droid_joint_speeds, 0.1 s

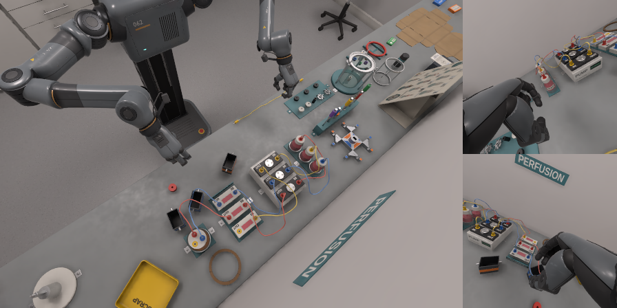R joints 59 79 -53 121 66 -60 67, 603 -175 1077, 1 25 -97, 100 0 1, 33, tips 17 22 124, 26 71 125, 6 71 125, -13 40 67. L joints 24 100 -39 124 61 -44 62, 545 356 981, 0 -11 -99, -99 -13 2, 11, tips 18 -26 108, 26 -64 109, 6 -44 75, -13 -40 67. Torso joints 665. Base. Camera 931 -242 1780, -30 27 -92, 57 82 6

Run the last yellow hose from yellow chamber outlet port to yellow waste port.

[0.00, -0.01, 0.00, -0.01, 0.00, 0.00, 0.00, 0.66, 0.000, 0.000, 0.000, 0.000, 0.000, 0.000, 0.000, 0.000, 0.000, 0.000, 0.000, 0.000, -0.28, 0.32, -0.10, -0.07, -0.04, 0.42, -0.01, 1.00, 0.012, -0.113, -0.040, -0.010, 0.093, -0.051, 0.000, 0.005, -0.031, 0.000, 0.000, -0.033, 0.000, 0.000, 0.000, 0.00]
